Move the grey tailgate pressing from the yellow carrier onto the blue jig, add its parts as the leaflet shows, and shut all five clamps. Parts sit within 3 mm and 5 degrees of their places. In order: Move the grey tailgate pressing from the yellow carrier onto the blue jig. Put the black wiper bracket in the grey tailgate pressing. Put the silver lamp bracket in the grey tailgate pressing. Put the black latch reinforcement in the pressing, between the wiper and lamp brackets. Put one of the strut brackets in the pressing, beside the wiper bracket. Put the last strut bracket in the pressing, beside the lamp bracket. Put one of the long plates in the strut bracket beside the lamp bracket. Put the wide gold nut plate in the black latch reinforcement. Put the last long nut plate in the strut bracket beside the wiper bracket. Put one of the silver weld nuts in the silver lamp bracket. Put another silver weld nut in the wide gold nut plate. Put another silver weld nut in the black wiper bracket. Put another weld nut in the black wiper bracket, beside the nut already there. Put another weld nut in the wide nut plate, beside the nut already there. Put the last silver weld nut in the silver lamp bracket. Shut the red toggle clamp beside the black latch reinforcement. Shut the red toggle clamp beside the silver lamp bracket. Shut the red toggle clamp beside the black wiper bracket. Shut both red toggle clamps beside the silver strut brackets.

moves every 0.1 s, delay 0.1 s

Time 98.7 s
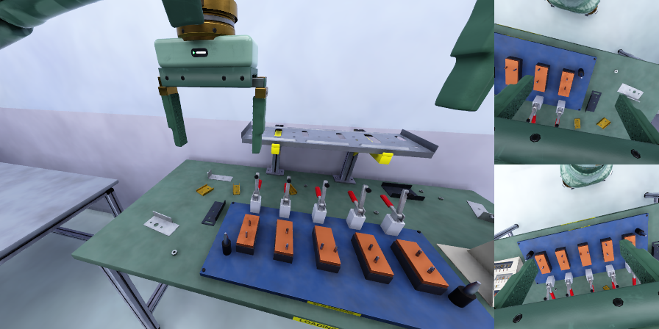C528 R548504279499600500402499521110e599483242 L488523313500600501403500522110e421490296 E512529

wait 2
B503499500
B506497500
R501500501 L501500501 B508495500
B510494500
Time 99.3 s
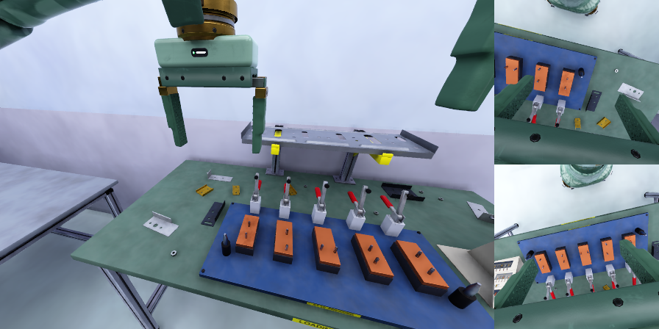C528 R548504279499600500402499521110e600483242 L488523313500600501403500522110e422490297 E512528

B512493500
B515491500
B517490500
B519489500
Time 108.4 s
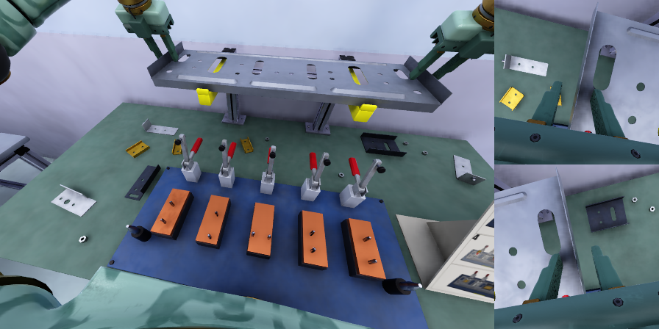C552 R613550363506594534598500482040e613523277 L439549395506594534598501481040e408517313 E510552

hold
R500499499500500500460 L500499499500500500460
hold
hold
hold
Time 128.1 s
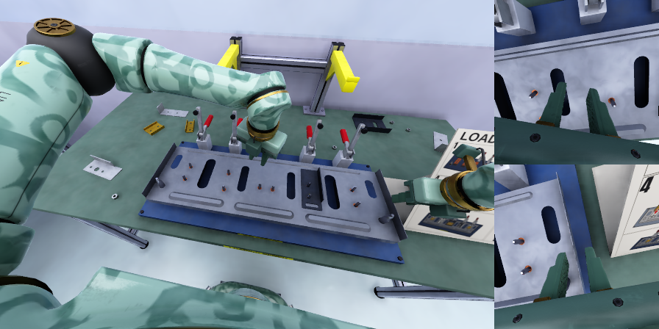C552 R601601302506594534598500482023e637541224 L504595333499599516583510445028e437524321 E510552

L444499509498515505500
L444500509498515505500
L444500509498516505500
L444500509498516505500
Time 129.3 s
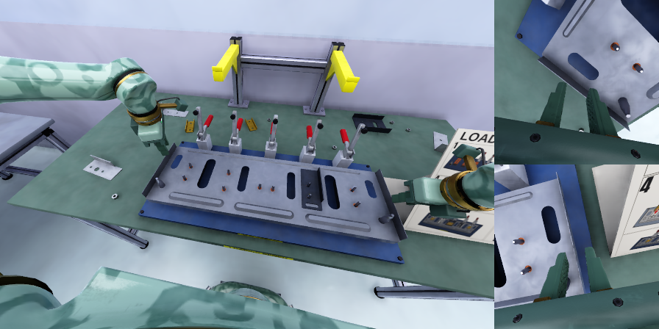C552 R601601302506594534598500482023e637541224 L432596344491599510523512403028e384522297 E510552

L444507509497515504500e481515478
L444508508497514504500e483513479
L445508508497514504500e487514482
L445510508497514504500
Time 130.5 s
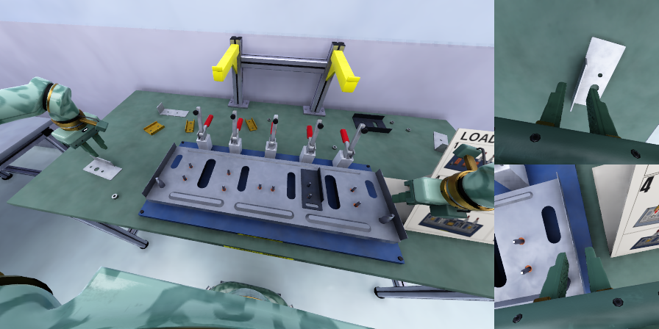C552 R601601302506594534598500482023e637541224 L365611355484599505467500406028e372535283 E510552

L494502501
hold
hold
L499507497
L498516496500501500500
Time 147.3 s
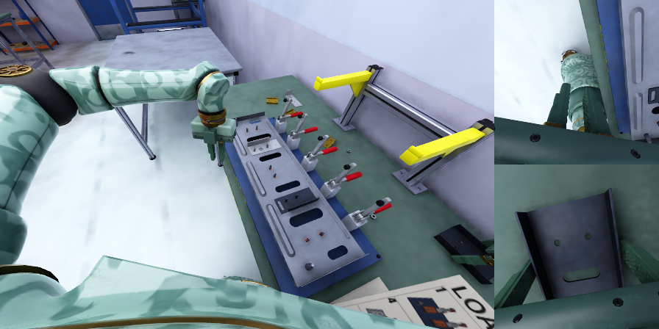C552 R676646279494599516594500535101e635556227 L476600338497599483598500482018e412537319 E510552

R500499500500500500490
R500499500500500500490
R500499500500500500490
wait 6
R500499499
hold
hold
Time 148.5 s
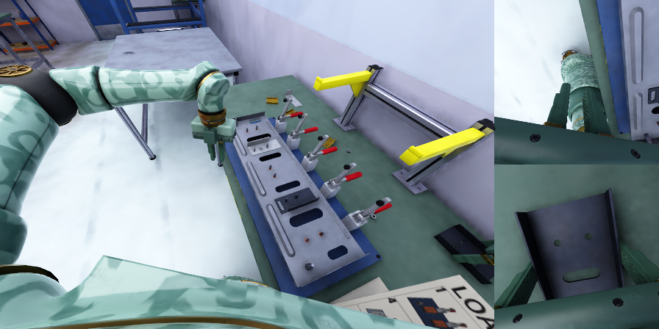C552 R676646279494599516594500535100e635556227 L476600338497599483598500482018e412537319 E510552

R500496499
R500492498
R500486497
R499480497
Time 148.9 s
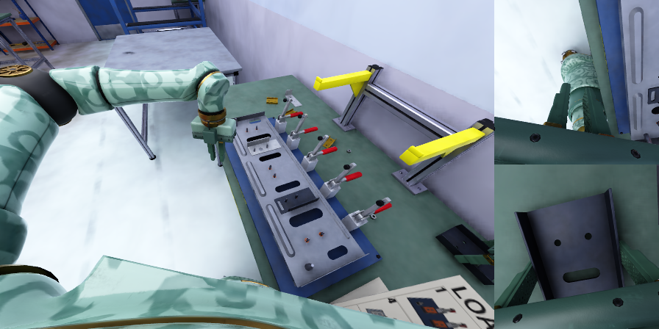C552 R675644279494599516594500535100e635554225 L476600338497599483598500482018e411537319 E510552

R492469497500497499500
R482461498499494498500
R472457499498493497500
R465457501498491498500
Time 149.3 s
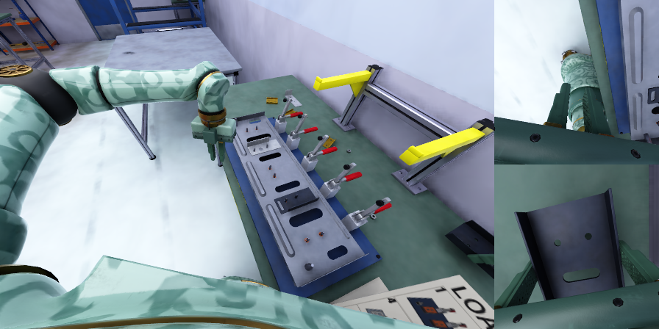C552 R670631278496599514591498541100e636545220 L476600338497599483598500482018e411537319 E510552

R462460503498490498500
R460462505498489498500
R458463507498489498500e498488490
R456465508498488499500
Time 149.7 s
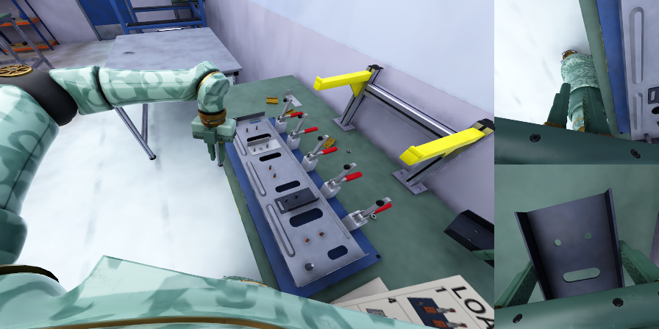C552 R653615280498599510584496555100e636532211 L476600338497599483598500482018e412537319 E510552

R455467509498487499500
R454470510497487499500
R453472512497487499500
R452473513497486500500
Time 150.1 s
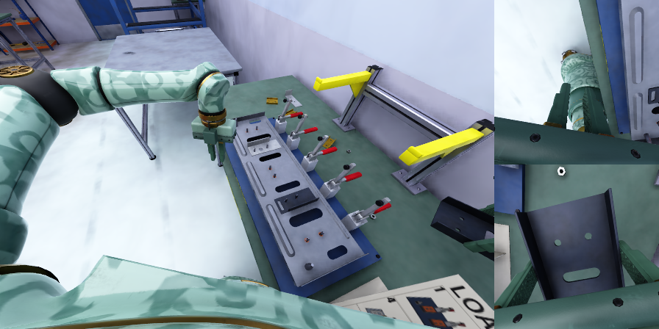C552 R634602284499600506572497570100e635531210 L476601338497599483598500482018e412538319 E510552

R451475514498485500500
R450478515498485500500
R448480517497485501500
R448483518497485501500
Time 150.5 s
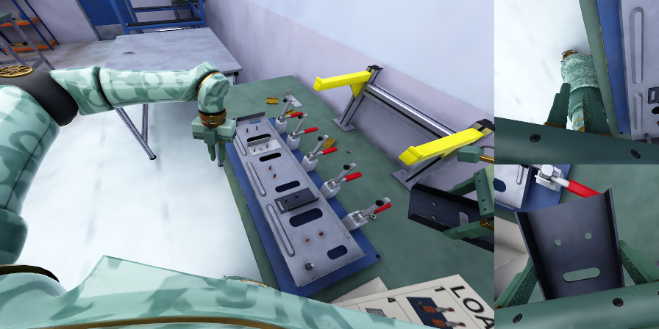C552 R613592290499600501555499584100e637539219 L476601338497599483598500482018e412538319 E510552

R448486520498485501500
R448488521498485502500
R448491521498485502500
R449495522499485502500e482504553
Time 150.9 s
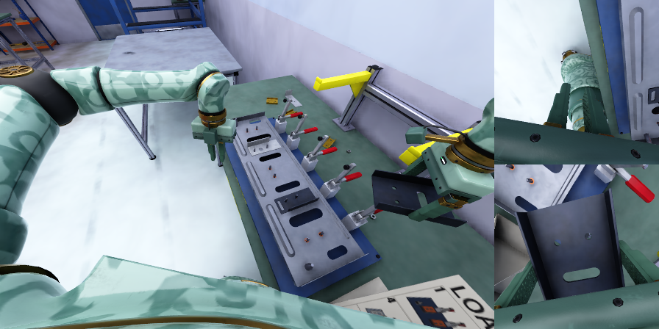C552 R591587299498600497534504594100e634550242 L476601338497599483598500482018e412538319 E510552

R450499524499485502500e480497550
R451501525499486502500
R453505526499486503500
R454509527499486503500
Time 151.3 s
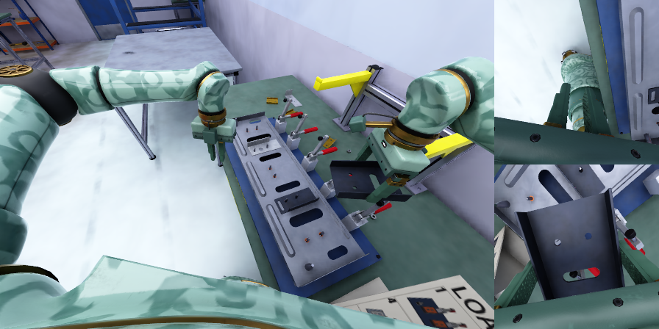C552 R569588310496600494513507599100e624551265 L476600338497599483598500482018e412537319 E510552

R456513529500487503500
R458517530501487504500
R460521530501488504500
R463524531501488504500e464516523
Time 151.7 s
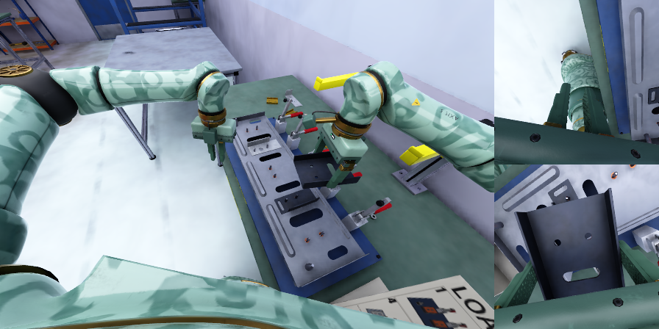C552 R550595323493599492492508599100e610554281 L476600338497599483598500482018e412537319 E510552

R467528532501489504500
R470531533501490504500
R474533533502490504500
R478534531502491504500
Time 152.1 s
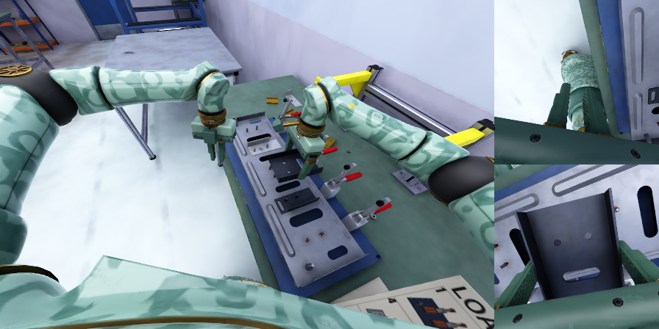C552 R535610339488599490473506596100e589561292 L476600338497599483598500482018e412537319 E510552

R484530526502493504500
R490523519502496503500
R496512510
hold
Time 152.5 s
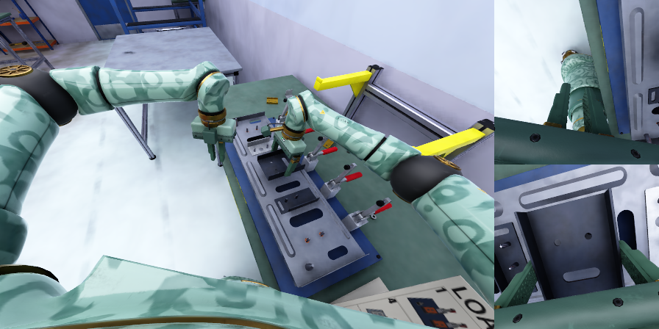C552 R529620347486599491466504594100e580564295 L476600338497599483598500482018e412537319 E510552

R501499500500500501500
hold
hold
R500503500
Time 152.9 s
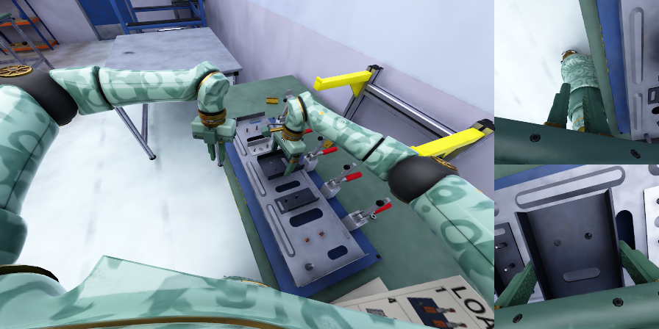C552 R530621348485598491466503594100e580565295 L476600338497599483598500482018e412537319 E510552

R501507501500500501500
R501509501
R501509501
R500508500
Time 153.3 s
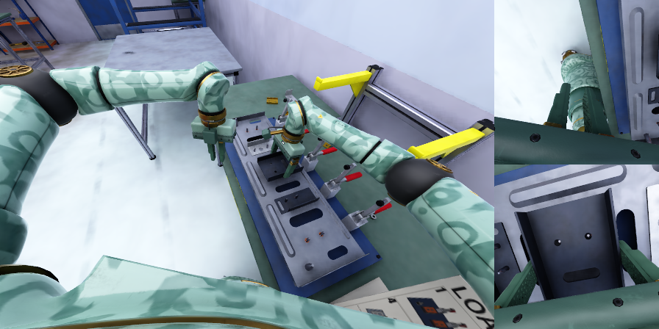C552 R530625348484598491466503594100e579566294 L476600338497599483598500482018e412537319 E510552

R500507499
R500507499
R500508499
R500506500
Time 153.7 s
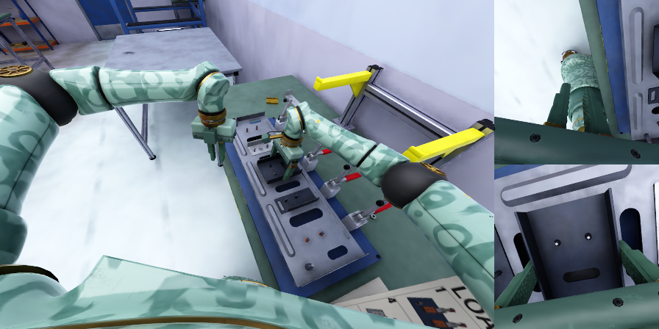C552 R530629348484598491466503594100e578568294 L476600338497599483598500482018e412537319 E510552

R500505500
R500504499
hold
hold
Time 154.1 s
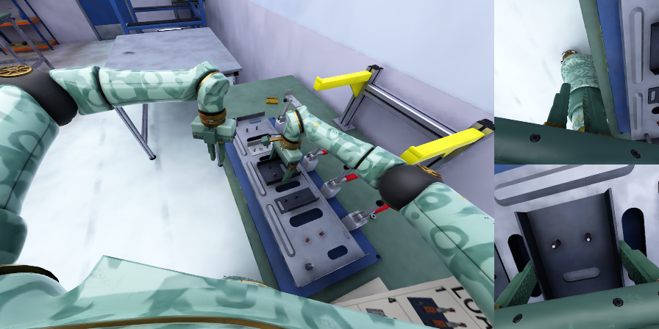C552 R530631349484598492466502594100e577569294 L476600338497599483598500482018e412538319 E510552

R500502499499500500510
hold
hold
hold
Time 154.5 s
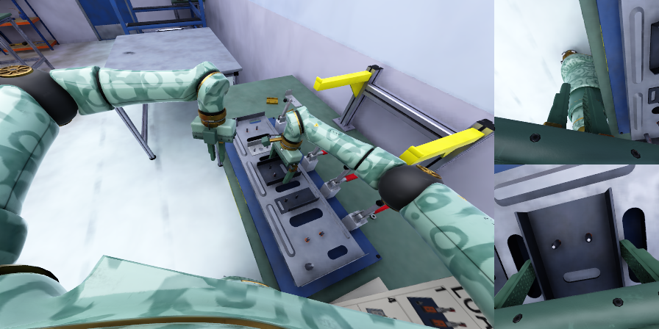C552 R530632349484598491466503594109e577570294 L476600338497599483598500482018e412538319 E510552

R500499500
R501495500
R502488500e503498501
R504479501
R505473500
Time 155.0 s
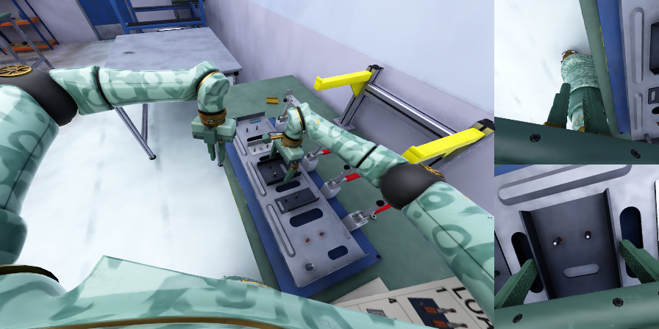C552 R530628349484598491466503594110e578569294 L476600338497599483598500482018e412537319 E510552

R512470492501500499500
R519469481501500499462
R525469472500500499500
R528471466499500499500
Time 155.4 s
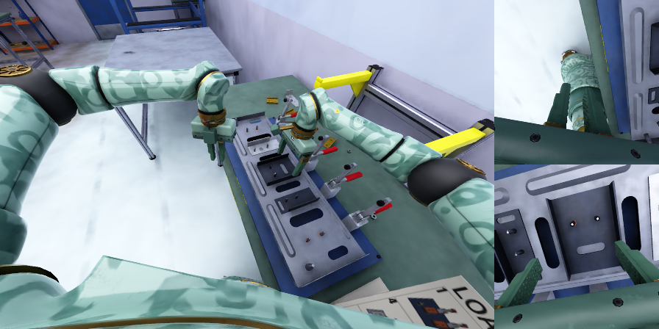C552 R537615344485599493466502594083e587563293 L476600338498599483598499482018e412537319 E510552

R530474464499500498500e539492479
R530476463
R531478463500500499500
R533479462500502499500
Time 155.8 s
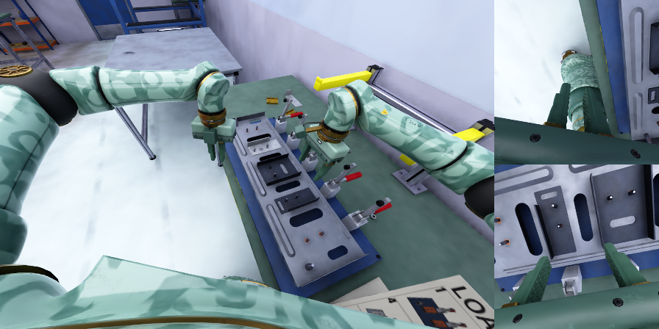C552 R550604328487599493466502594072e605560284 L476600338498599483598499482018e412538319 E510552

R533480461499508498500
R533482462498515498500
R534485462498521498500
R535486461498525498500
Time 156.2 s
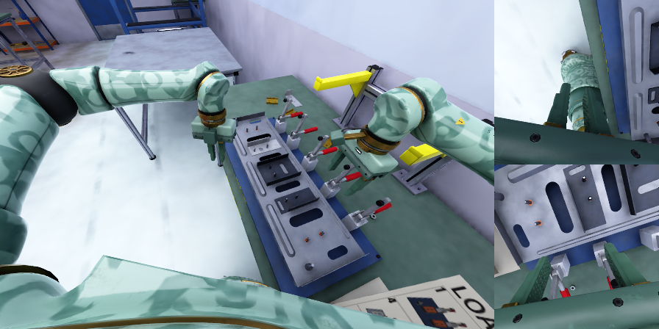C552 R566594310489599496486503599072e624555265 L476600338498599483598499482018e412538319 E510552

R536488461498528498500e525496453
R536490461498530498500
R537492460497532498500
R537494461497533498500
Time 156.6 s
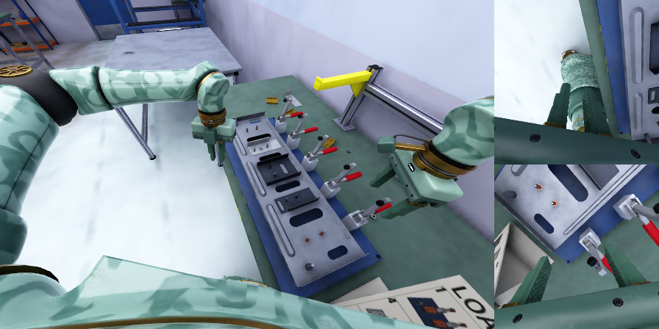C552 R580590295490600498524504597072e632553248 L476600338498599483598499482018e412538319 E510552

R538497461498535498500
R539499461498536498500
R539501462497536498500
R538503462497537499500e487451439
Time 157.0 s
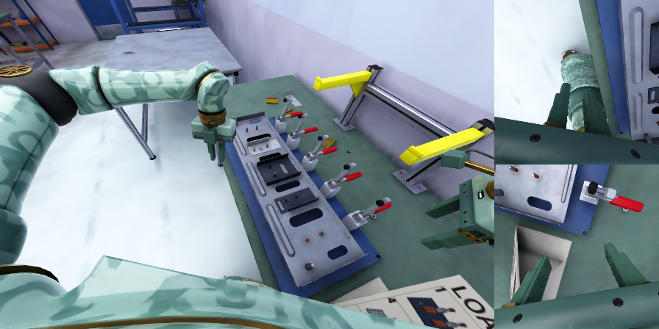C552 R598589276493600499575506566072e636532213 L476600338498599483598499482018e412538319 E510552

R537505463497537499500e482460445
R536507464498537500500
R536511465497536500500
R536513466497536500500
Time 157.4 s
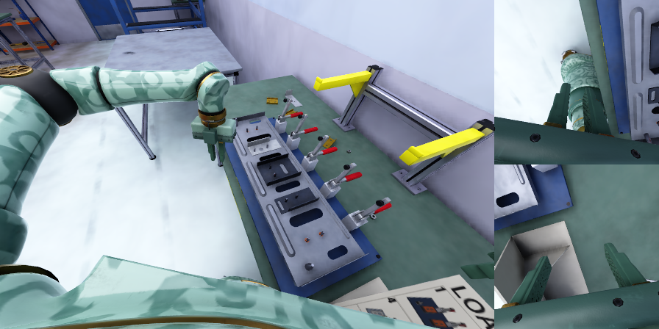C552 R614593260492600500599508514072e627517192 L476600338498599483598499482018e412538319 E510552

R535515466496537500500e483491474
R535517466496537500500e486497479
R535519466496536501500e489499484
R534521467496536501500e493501488
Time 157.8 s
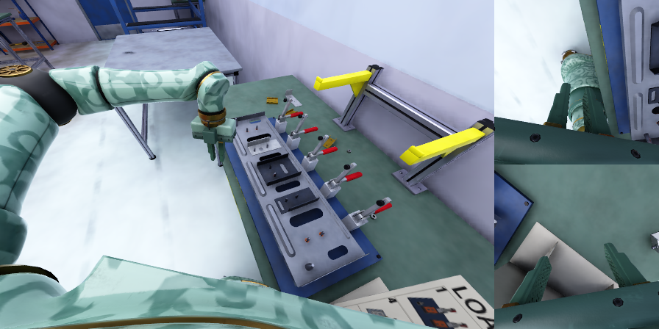C552 R630600245490600499590508458072e620515182 L476600338498599483598499482018e412537319 E510552

R533523467496535501500e496505491
R533524468496534501500e499508495
R533526469496533501500e502510498
R532527470496532501500e504513500
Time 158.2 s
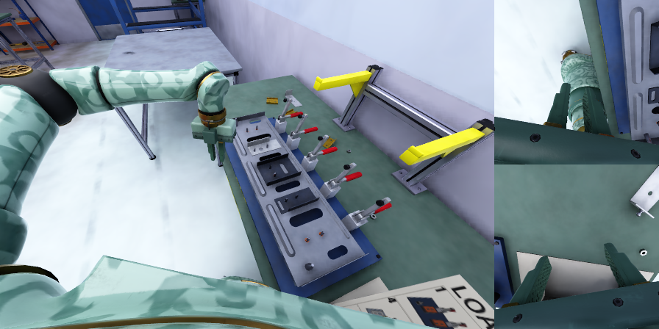C552 R643609233488599500561507421072e619517180 L476600338498599483598499482018e412537319 E510552

R531528469496530502500
R531529470496528502500
R531529471496526501500
R529529472496523501500
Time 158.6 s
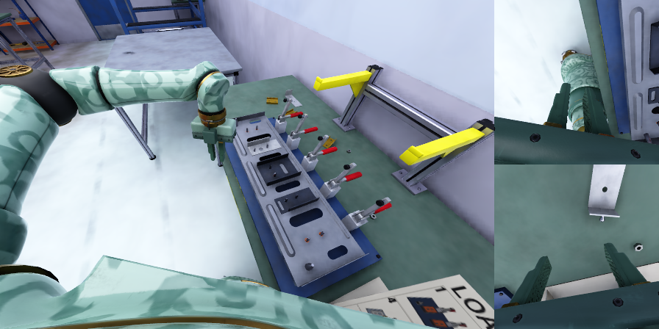C552 R657622219484599501519504402072e622523181 L476600338498599483598499482018e412537319 E510552

R524524477497518501500
R518517483498512501500e506517507
R510509492499506500500e503510504
Re501502502
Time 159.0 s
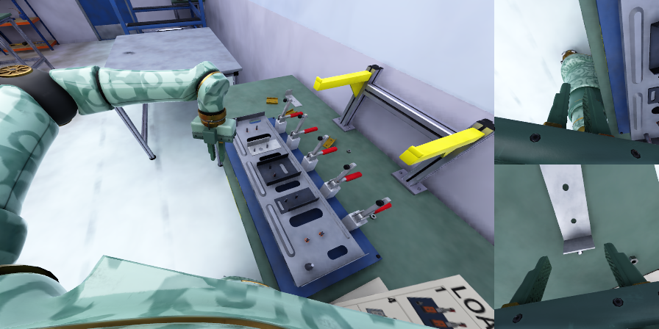C552 R666632209482598501493500400072e626531185 L476600338497599483598500482018e412537319 E510552

hold
hold
hold
hold
R500500500
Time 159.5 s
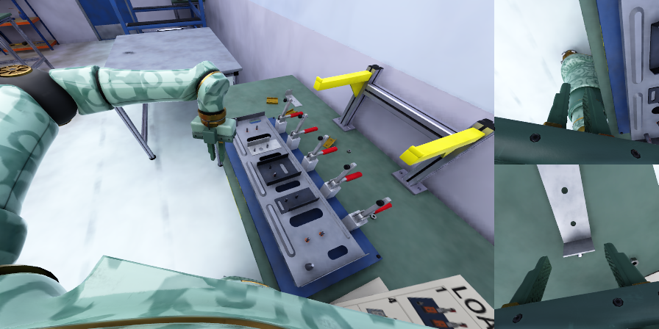C552 R667632209483598501493500400072e626532186 L476600338497599483598500482018e412537319 E510552

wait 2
R496508500
R492517499
R492524499
R494527500
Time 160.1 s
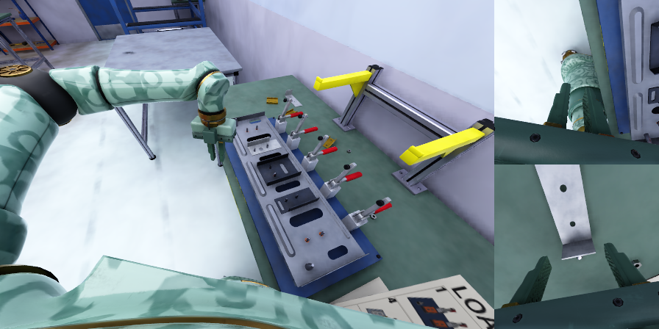C552 R665636209482598501493500400072e627533186 L476600338497599483598500482018e412537319 E510552

R496522501
R498514500
R499507500e499504500
hold
